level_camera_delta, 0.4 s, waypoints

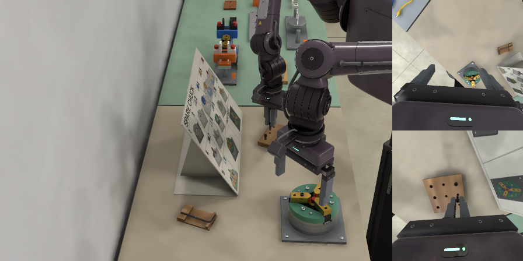R 184 1096 1461, 0 100 0, -85 0 53, 9. L 174 794 841, 0 100 0, -63 0 78, 110. Base. Camera 1161, -3 61 79, 100 5 0

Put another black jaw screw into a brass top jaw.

R498465449499471501492 L500500500500500500500 B500500500
